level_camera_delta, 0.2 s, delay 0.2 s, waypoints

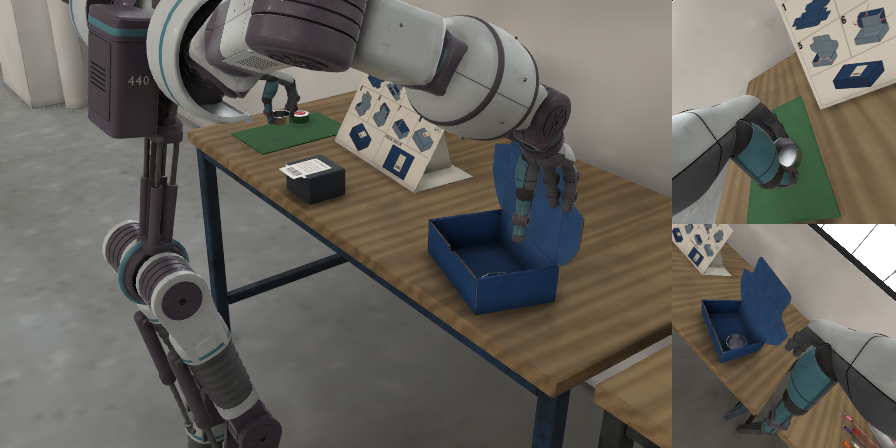R 326 634 1224, 0 100 0, 62 0 78, 119, tips 21 -14 151, 30 130 153, 6 131 155. L -177 850 2315, 1 100 0, -70 1 -71, 51, tips 23 -20 153, 29 -92 154, 6 -91 154. Base. Camera 1741, -1 47 88, 100 2 0

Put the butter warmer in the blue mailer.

R500500499t500500500i500500500m500500499 L521467464501500500486t501485498i499510498m500505499 B500500500
